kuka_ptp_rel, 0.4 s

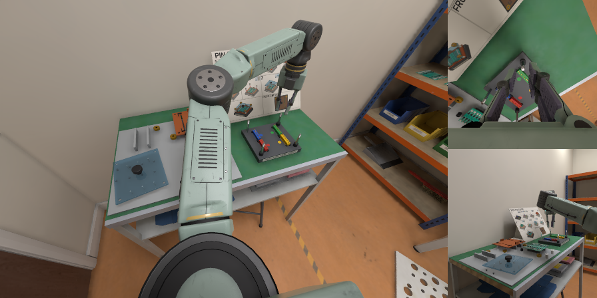R joints 2 109 93 61 72 96 -29, 749 -359 117, 0 -1 -100, -58 -81 0, 25. Torso joints 556. Base. Camera 233 -15 503, 66 -13 -74, -19 -98 0

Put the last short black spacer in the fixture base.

PTP_REL {A1 -8.59, A2 1.88, A3 -4.77, A4 7.43, A5 -1.21, A6 2.79, A7 19.38}
